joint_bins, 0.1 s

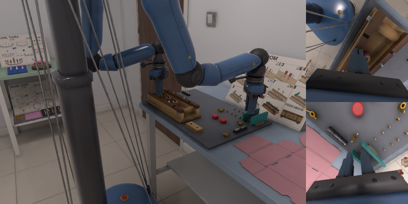R joints 5 17 83 0 -100 30, 536 -254 88, 0 0 -100, 57 82 0, 22. L joints -23 -16 122 0 -106 -46, 310 116 102, 0 0 -100, 93 35 0, 2. Torso joints 747. Base. Camera -270 -829 515, 46 80 -39, 86 -51 -2

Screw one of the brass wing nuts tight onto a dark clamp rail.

128 128 128 128 128 128 59 128 128 128 128 128 87 0 128 128 128 128
